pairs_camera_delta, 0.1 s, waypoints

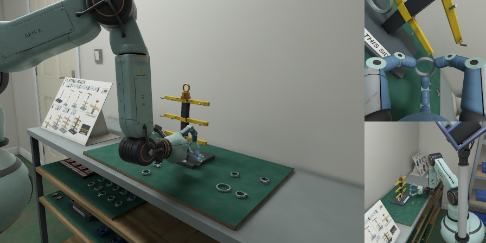R 42 86 816, 62 5 79, 75 -34 -57, 36, tips 0 -27 131, 22 13 131, -23 13 131. Base. Camera 356, 4 -97 -23

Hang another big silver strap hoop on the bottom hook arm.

position x=+8 y=-1 z=+13 rotation rx=-0.2 ry=+0.1 rz=+0.0 grip=-15 thumb thumb_x=+0 thumb_y=+13 thumb_z=-8 index index_x=-19 index_y=-10 index_z=-13 middle middle_x=+18 middle_y=-10 middle_z=-12 | base forward=+0 left=+1 turn_left=+0.0
